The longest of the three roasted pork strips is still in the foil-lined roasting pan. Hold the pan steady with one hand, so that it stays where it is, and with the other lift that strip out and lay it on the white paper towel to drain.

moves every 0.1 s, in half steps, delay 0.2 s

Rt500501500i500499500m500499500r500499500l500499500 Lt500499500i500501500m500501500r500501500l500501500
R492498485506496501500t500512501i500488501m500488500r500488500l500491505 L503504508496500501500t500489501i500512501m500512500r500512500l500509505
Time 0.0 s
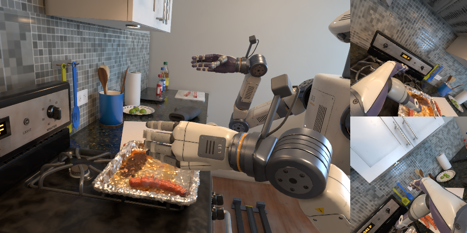C517 R530514501413517453451487586096t515488623i521606624m504606625r487607622l472604602e588584539 L507539365473527592596511525096t515512623i521394624m504394625r487393622l472396602e604586317

R481496463516488504500t500511501i500487501l500492504 L506510519490502503500i500513501l500508504
R467494431527478508500t500514501i500487501m500488500r500489500 L511522536479504503500t500485501i500513501m500512500r500512500
R455492399539468509500t500512500i500489500m500488500r500488500l501490504 L517534551469506504500t500487500i500512500m500512500r500512500l501510504
R450496376549460511500t500506501i500498500m500499500r500493500l500495502e473474494 L520542561463506505500t500495500i500501500m500503500r500507500l500505502
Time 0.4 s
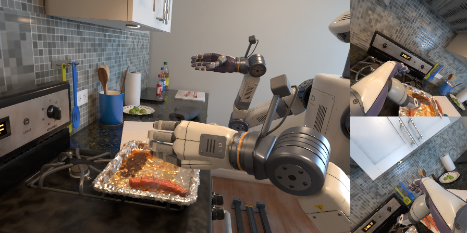C517 R528514496416519450447481582081t515499624i521593625m504596625r487596622l472596607e587584538 L508540367473531591596513524081t515502624i521407625m504405625r487404622l472404607e604586317

R451504368553456513500t501519500i500491500m500495500r500493500l500495501e474470497 L520544561461506505500t500489500i500505500m500503500r500507500l500506501
R455516369555454513500t500504500i500499500m500499500e476470497 L522546560461506505500t500496500i500504500m500505500r500504500
R461524368555454513500t501517498i500490500m500493500e473468492 L522548560459508507500t500487500i500507500m500505500l500503500
R467532372555454513500t499494500i500501500m500496500 L521550555461508507500t502474496i500514499m500509499
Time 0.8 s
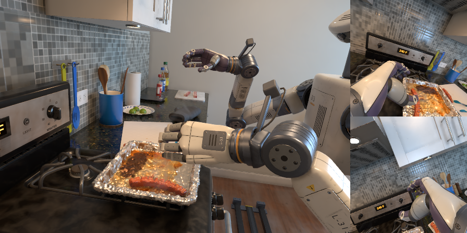C517 R519514472429532438431453555058t515514625i521585626m504589625r488586622l473588609e582579537 L512549378476552582597521515063t515490625i521413626m504411625r488414622l473413610e605584315

R472540377555454513500t499493500 L519550551461508507500t500496500i500503500m500502500
R475550386555454513500 L518552547461506505500t499510500i500497500
R478556392555454513500 L518552545461506505500
R481564401555454513500 L516552543461506507500
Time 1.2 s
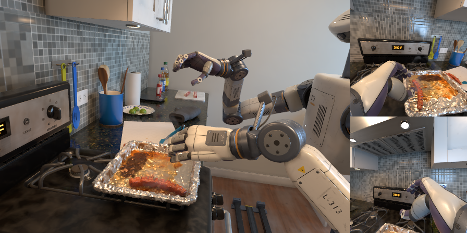C517 R513522447445552434425434510057t515512625i521584626m504584625r488585622l473587609e577572535 L516560389477571566596528504039t516475624i521423625m504419625r488416622l473415609e604580313

R482570407555454513500e469436490 L517552541459508507500
R483576417555454513500 L515552538459508507500
R483580429555456513500 L514552534461508505500
R484584437555454513500 L514548532463506505500
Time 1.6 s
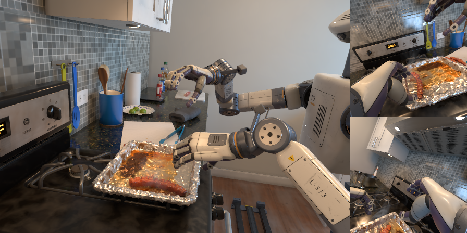C517 R509536428459571443435433463060t514509625i521584626m504584625r488585622l473587609e571562532 L520571396476586546595531491056t514489624i521418626m504417625r488416622l473415609e600577313

R485584448555456513500 L513542526465506505500
R482586457555454513500 L509534521471504504500
R480588467555454513500 L506524513479504503500
R477582479551458513500 L503514506
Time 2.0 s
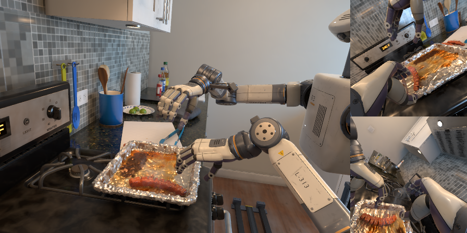C517 R506553417467586462458450424060t514509625i521584626m504584625r488585622l473587609e565549527 L522580401474593524593531479056t514489624i521418626m504417625r488416622l473415609e593579317

R478576487549462513500 L502506502496502501500
R481560493539468509500
R484542496527476506500
R490522501516488504500
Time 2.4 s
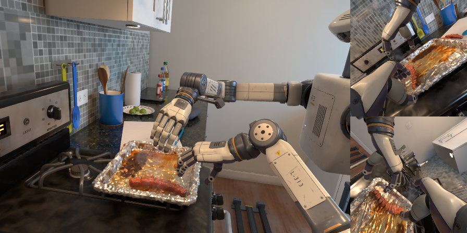C517 R502569413467593484486478403060t514509625i521584626m504584625r488585622l473587609e560544516 L523583402473595518592531476056t514489624i521418626m504417625r488416622l473415609e591581319

R496508501
hold
R500500500500500500500
R500500500
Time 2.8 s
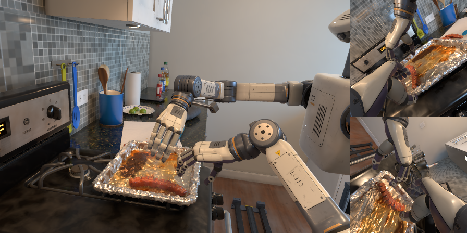C517 R500573414466594490494488401060t514509625i521584626m504584625r488585622l473587609e559543510 L523583402473595518592531476056t514489624i521418626m504417625r488416622l473415609e591581319

hold
R500500500 L499500504t501499500i500501500m500501500r500505500l500505500
R494506497 L502500518t501488499i500505499m500503499
R489516494 L502502533500502498500t500495500i500504500m500505500
R483528492 L502504547502504498500t501485498i500507499m500505499r500502500
R481538491 L501512553502504498500t500501500i500501500m500500501
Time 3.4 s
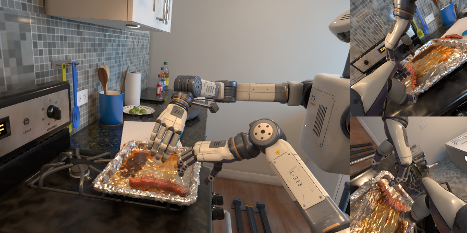C517 R500573414466594490494488401060t514509625i521584626m504584625r488585622l473587609e559544510 L523583403473595518592531476056t515488624i521418626m504418625r488419622l473418610e590582320

R485544492500502500500 L503524551502504500500t500504500m500500501
R489544494 L502536543502504500500t499507501
R493542495 L502546529t500504501m500501500
R497538496 L502548514
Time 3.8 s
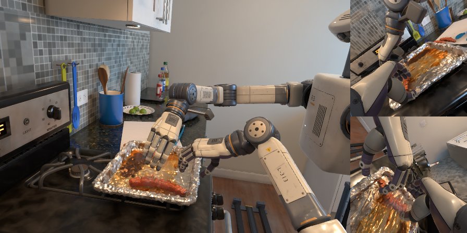C517 R497579412467594490494488401060t514509625i521584626m504584625r488585622l473587609e558547506 L523584412474595519592530474041t515478623i521424625m504422625r488422622l473420609e585587328

R498530498 L501542504
R500518500 L500528500
R500508502
L500504500
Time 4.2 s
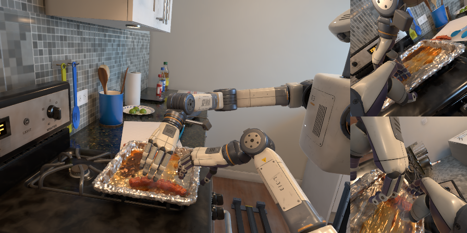C517 R495588411466594491493488401060t514509625i521584626m504584625r488585622l473587609e559551505 L524594417475594521591531473047t515484624i521423625m504422626r488422622l473420609e588592330

R500500500
hold
hold
L500500500
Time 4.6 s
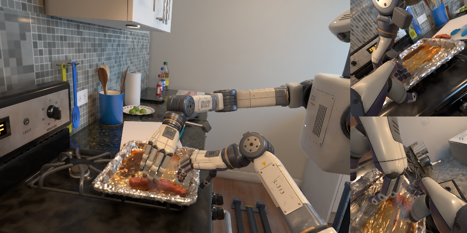C517 R495589411466594491493488401060t514509625i521584626m504584625r488585622l473587609e559552505 L524596417474594521591531473047t515484625i521423625m504422626r488422622l473420609e589592330

Lt500495500i500504501m500506500r500505500l500504500
hold
Lt500495500i500505500m500506500r500505500l500504500
Lt500495500i500507500m500506500r500505500l500504500
Lt500495500i500507500m500506500r500505500l500504500
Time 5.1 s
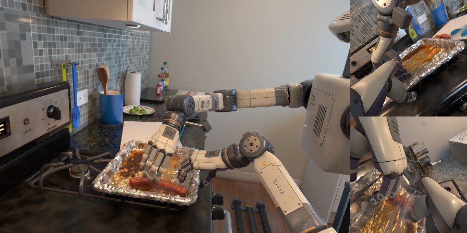C517 R495589411466594491493488401060t514509625i521584626m504584625r488585622l473587609e559552505 L524596417474594521591531473041t515481625i521425626m504426626r488425622l473423609e589592330

Li500506500m500506500r500505500l500504500
Lt500495500i500507500m500506500r500505500l500505500
Lt500495500i500507500m500506500r500505500l500505500
Lt500495500i500507500m500506500r500505500l500505500
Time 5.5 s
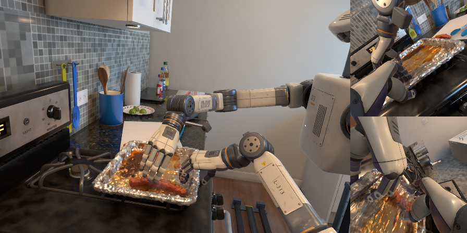C517 R495589411466594491493488401060t514509625i521584626m504584625r488585622l473587609e559552505 L524596417474594521591531473028t515476625i521433626m504433626r488431622l472427609e589592330

Lt500495500i500507500m500506500r500505500l500505500
Lt499500500i500507500m500506500r500505500l500506500
Li500502499m500506499r500505500l500506500
Lt500500499m500506499r500506500l500506500
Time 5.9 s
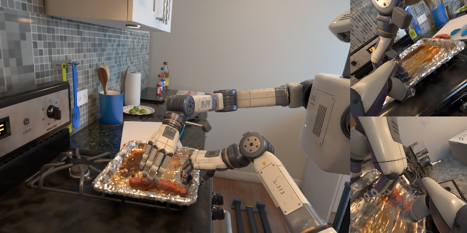C517 R495589411466594491493488401060t514509625i521584626m504584625r488585622l473587609e559552505 L524596417474594521591531473016t515472625i521441626m504441626r488437622l472433609e589592330

Lt500493498i500506498m500501499r500511500l500511500
Lt501487497i500509498m500501499r500509500
Lt501482496i499512497m500503498
Lm500504498r501504498
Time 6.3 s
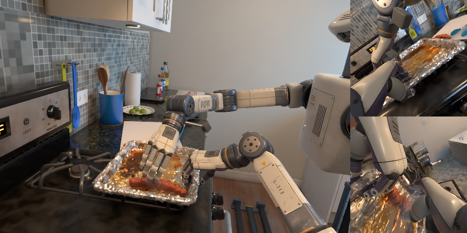C517 R495589411466594491493488401060t514509625i521584626m504584625r488585622l473587609e559552505 L523596417474594521591531473014t515472624i521442626m504445626r487445622l472442610e589592330

Lr501505498
hold
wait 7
R500508500t501504500i500496500m500495500r500495500l500495500
R502518500500498500500
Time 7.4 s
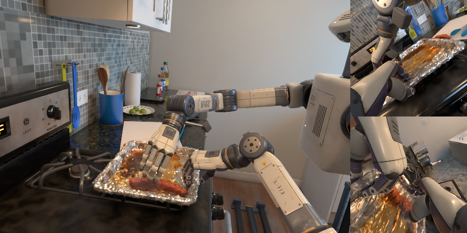C517 R495589411466594491493488401060t514509625i521584626m504584625r488585622l473587609e559552505 L524596417474594521591531473012t515471625i521443626m504444625r487448623l472448610e589592330

R502526500500496500500m500495500r500495500l500495500e502506502
R502528498t500504500i500495500m500495500r500495500l500495500e502508500 Lr501506497
R500522500t500504500i500495500m500495500r500495500l500495500
R500518498t500504500i500495500m500495500r500495500l500495500
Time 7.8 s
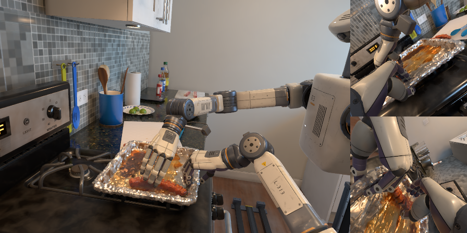C517 R496592411466594490495488401052t515513625i521580626m504579626r488580622l473582609e559553505 L524596417474594521591531473012t515471625i521443626m504444625r487448623l472448610e589592330

Rt500504500i500494500m500495500r500495500l500495500
R500506500t500504500i500494500m500495500r500495500l500495500
Rt501505500i500493500m500495500r500495500l500495500
Rt501505500i500493500m500495500r500494500l500495500
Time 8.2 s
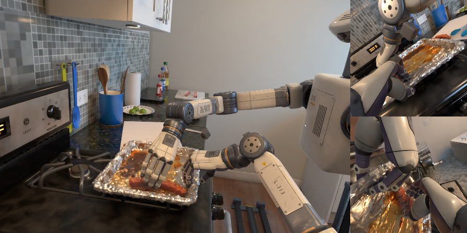C517 R496595411466594490495488401042t514516625i521573626m504572626r488573622l473575609e559554505 L524596417474594521591531473012t515471625i521443626m504444625r487448623l472448610e589592330

Rt501506500i500493500m500495500r500494500l500495500
Rt501506500i500493500m500494500r500494500l500495500
Rt502506500i500493500m500494500r500494500l500495500
Rt502507500m500494500r500494500l500495500
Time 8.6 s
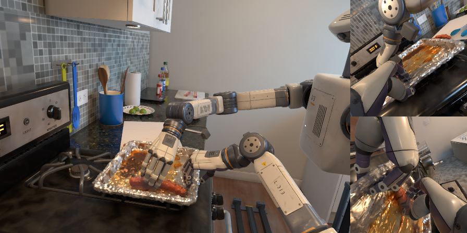C517 R496595411466594490495488401030t513521625i521565626m504566626r488566622l472569609e559554505 L524596417474594521591531473012t515471625i521443626m504444625r487448623l472448610e589592330

Rt502506499i500496499m500499499r500493500l500493500
Rt502513497i500494497m500498498l500494500 Lm501503499r501506497
Rt503519495i499491496m500497497r500497500
Rt503520495i499491497m500496498r500496498
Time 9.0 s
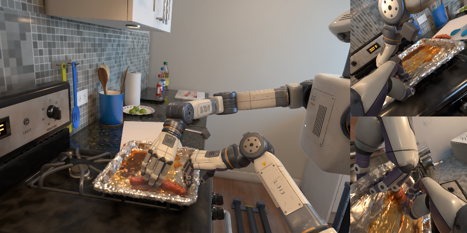C517 R496595411466594490495488401026t513522625i521562626m504563626r487559622l472561609e559554505 L524596417474594521591531473012t515471625i521443626m504444625r487448623l472448610e589592330

Rt502520495i499489497m500495499l500499500
hold
hold
R494488501
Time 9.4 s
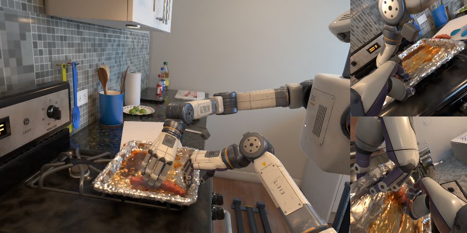C517 R496595411466594490495488401023t514524624i520562626m504563625r487559622l472558609e559555505 L524596417474594521591531473012t515471625i521443626m505444626r487448623l472448610e589592330

R483470504
R464442513t501516497i500490497r501498499
R450428526t500513497i500491497m500497499
R440426556t500514497
R440440589t500516496i500490497
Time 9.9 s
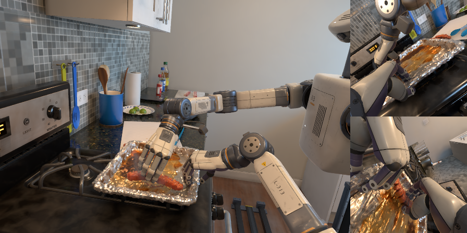C517 R493590412467594490495488401023t515524624i521562626m504562625r487558622l472558609e559552504 L524596417474594521591531473012t515471625i521443626m505444626r487448623l472448610e589592330

R450460618500506500500t500518495m501496498
R463476628500512500500t500519495i499489496e512490572
R474486634500520500500e520492590
R482492637500526500500e526496594
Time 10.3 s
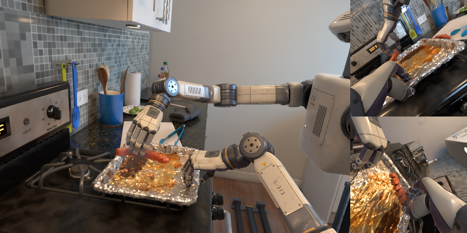C517 R481578427466594490494488401023t514524625i521562626m504563625r488558621l472558609e558547507 L524596417474594521591531473012t515471625i521443626m505444626r487448623l472448610e589592330

R487496638500532500500e530496595
R490498636500536500500e536494592
R490500634500538500500
R492502634500540500500
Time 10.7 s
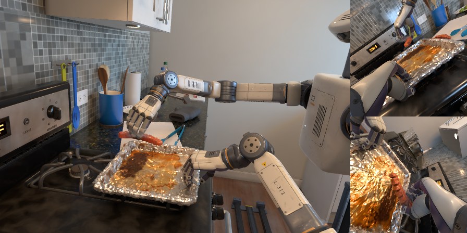C517 R477576455465594496477488403023t514524624i520562626m504563625r488559621l472558609e563546525 L524596417474594521591531473012t515471625i521443626m505445626r487448622l472448610e589592330

R492504634502542500500 Lt500484495m500502499r501507496
R494506636502542500500
R494508636500542500500e544492560
R494510636500542500500
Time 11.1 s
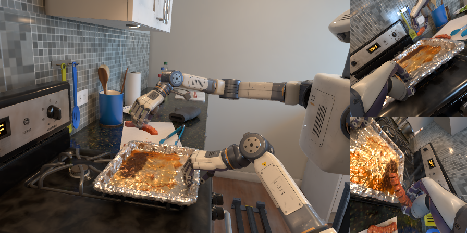C517 R475576482465594506452488413023t514524624i520561626m504563625r488559621l472558609e572545541 L524596417474594521591531473012t515471625i521443626m505444626r487448622l472448610e589592330

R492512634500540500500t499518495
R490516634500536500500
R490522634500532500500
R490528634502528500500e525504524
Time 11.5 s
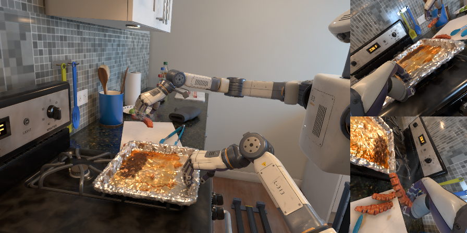C517 R475578506468594514432488428023t514524624i520561626m504563625r488559621l472558609e580544551 L524596417474594521591531473012t515471624i521443626m504445625r486448622l472448610e589592330

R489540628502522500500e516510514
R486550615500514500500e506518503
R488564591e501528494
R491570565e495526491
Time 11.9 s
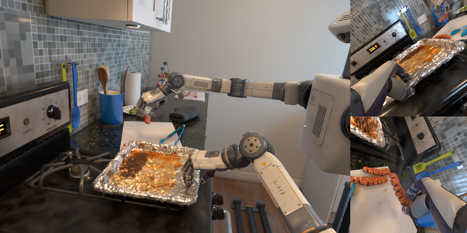C517 R472584536472594521417488445023t513524624i520561625m504563625r488559622l472558609e585546556 L524596417474594521591531473012t515471624i521443626m504445625r486448622l472448610e589592330

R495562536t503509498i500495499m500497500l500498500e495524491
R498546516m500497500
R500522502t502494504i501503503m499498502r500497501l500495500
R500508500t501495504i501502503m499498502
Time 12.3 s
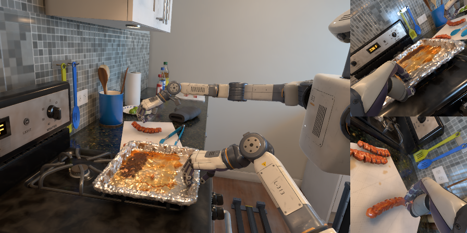C517 R471596550473594521416488447000t513541620i520551622m505558624r488557621l472558609e584551555 L524596417474594521591531473012t515471624i521443626m504445625r486448622l472448610e589592330

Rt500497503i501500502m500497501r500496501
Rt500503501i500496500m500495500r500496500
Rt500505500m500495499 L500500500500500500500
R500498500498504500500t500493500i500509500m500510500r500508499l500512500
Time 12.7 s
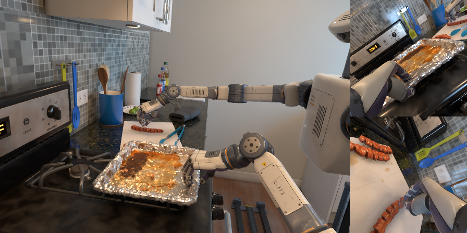C517 R471599550473594522416487447004t515536624i521554626m504555626r488554622l472553609e584552554 L524596417474594521591531473012t515471624i521443626m504445625r486448622l472448610e589592330

R500496500496514503500t500479500i501525501m500523501r500521501l500522500
R500494500491526505500t500471500i500531500m500528501r500532500l500527501
R502492500485542508500m500519500r500525500
R502490502479554509500i499512499m500512499l501513499
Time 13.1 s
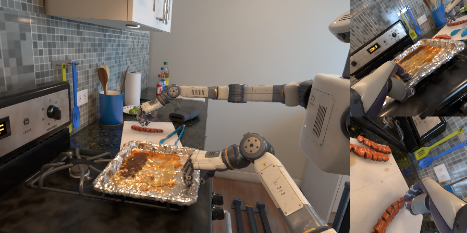C517 R470599550473594521414486451015t515531625i521560626m504562626r488560622l472563610e585552554 L524596417474594521591532473012t515471624i521443626m504445625r486448622l472448610e589592330

R502490502476560511500l501507499
R502490500476560511500
R502492500478562511500
R502492502478562511500
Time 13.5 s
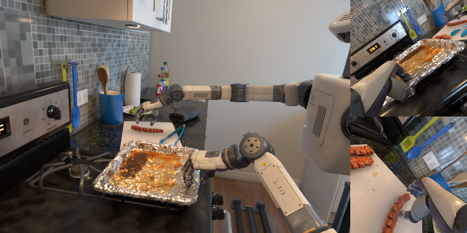C517 R471597551474595518404477483059t515510624i521584626m504583625r488584622l472585610e588552557 L524596417474594521591532473012t515471624i521443626m504445625r486448622l472448610e589592330

R502494502478562511500
R502496502478562511500
R502500502476562511500e483512479
R502504502476560511500
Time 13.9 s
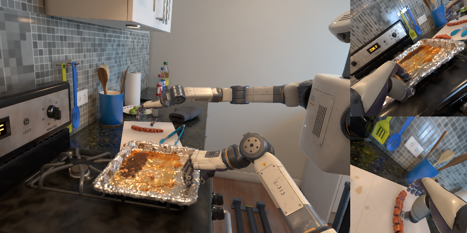C517 R471596551474595515408470527060t515509624i521584626m504584625r488585622l473587609e588555557 L524596417474594521591532473012t515471624i521443626m504445625r486448622l472448610e589592330

R502506502478562511500
R502508500478562511500
R502508500478562511500
R502510500479560509500
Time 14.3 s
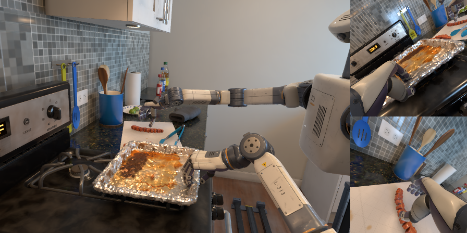C517 R472596551472595511431471566060t515509624i521584626m504584625r488585622l473587609e584558552 L524596417473594521591532473012t515471624i521443626m504445625r486448622l472448610e589592330

R502510500479560509500
R502510500479558509500e464498453
R502508500481556509500e466494453
R502508500483548508500e471494458
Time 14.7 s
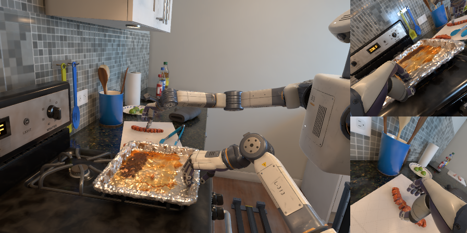C517 R472598551469595509466480592060t515509624i521584626m504584625r488585622l473587609e577560543 L524596417473594521591532473012t515471624i521443626m504445625r486448622l472448610e589592330

R502512500487534506500
R502512500494520503500
hold
hold
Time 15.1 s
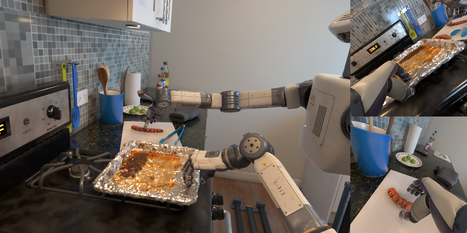C517 R472600552466594508499491600060t515509624i521584626m504584625r488585622l473587609e572560536 L524596417474594521591532473012t515471624i521443626m504445625r486448622l472448610e590592330

R500500502500500500500
hold
Rt500504500i500498500m500498500r500498500l500498500
R500506500t500506500i500495500m500495500r500495500l500496500
